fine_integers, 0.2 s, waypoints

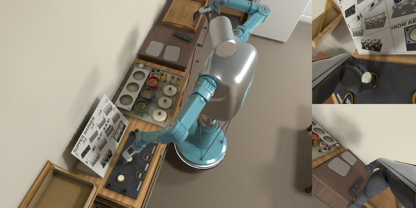R 360 -443 338, 0 0 -100, 99 17 0, 96, tips 15 -12 123, 21 106 124, 4 106 125. L 302 646 48, 0 0 -100, -41 -91 0, 31, tips 15 -22 124, 24 -68 125, 6 -68 125. Base. Camera -125 1131 1579, 26 -50 -82, -86 -50 3
36003,-44331,33838,-20248,-23963,-27,9600,1505,-1204,12307,2119,10565,12424,406,10634,12532,30171,64557,4768,30698,-6610,-71,3100,1531,-2206,12426,2401,-6803,12520,645,-6809,12544,0,0,0

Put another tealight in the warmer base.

36004,-44330,33833,-20247,-23963,-26,9600,1500,-1198,12308,2123,10560,12426,403,10630,12534,30400,64518,4614,30690,-6622,-71,1620,1632,-3641,12143,2296,-6083,12356,626,-6092,12327,1,1,0
